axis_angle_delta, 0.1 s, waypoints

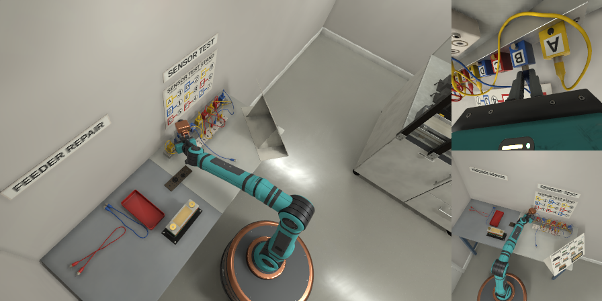R 877 -40 95, 83 -32 -47, 36 93 0, 12. Camera 302 538 1339, 22 -48 -85, -77 -62 15

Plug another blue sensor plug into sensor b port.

position: 0.0 -0.1 -0.7; rotation: 0.30 0.93 -0.21 0.9; gripper: 0.0
